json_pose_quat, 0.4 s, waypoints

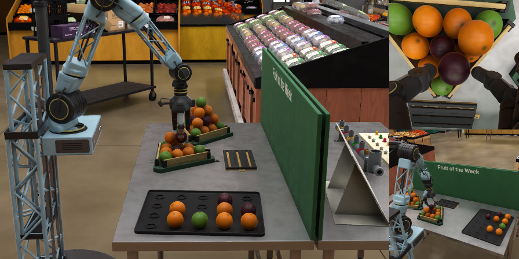R 549 57 128, 0 0 -100, 4 100 0, 55, tips 0 -40 176, 30 99 175, 0 38 178, -30 95 175. Base. Camera 487 -2325 845, 5 96 -28, 100 -5 -1
{"arm": {"position": [0.549, 0.057, 0.128], "rotation": [0.001, 0.018, 1.000, 0.000], "gripper": 0.055, "thumb": [0.000, -0.040, 0.176], "index": [0.030, 0.099, 0.175], "middle": [0.000, 0.038, 0.178], "ring": [-0.030, 0.095, 0.175]}, "base": [0.000, 0.000, 0.000]}

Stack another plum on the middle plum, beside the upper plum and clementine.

{"arm": {"position": [0.568, -0.014, 0.161], "rotation": [0.000, 0.018, 1.000, 0.000], "gripper": 0.068, "thumb": [0.000, -0.048, 0.176], "index": [0.030, 0.121, 0.160], "middle": [0.000, 0.045, 0.178], "ring": [-0.030, 0.123, 0.159]}}
